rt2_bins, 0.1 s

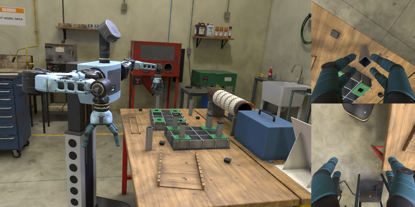R 273 -507 214, 0 0 -100, 91 41 0, 112, tips 19 -64 131, 19 64 131, -19 64 131, -19 -64 131. L 217 738 170, 0 -1 -100, 58 81 -1, 32, tips 18 24 131, 19 -24 131, -19 -24 131, -19 24 131. Base. Camera 669 -1337 619, -21 94 -25, 97 23 6

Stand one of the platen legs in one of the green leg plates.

0 128 128 128 128 128 128 0 128 128 128 128 128 128 128 128 128 128 128 128 128 128 128 128 128 128 180 128 128 128 128 128 128 128 128 128 128 128 128 128 128 128
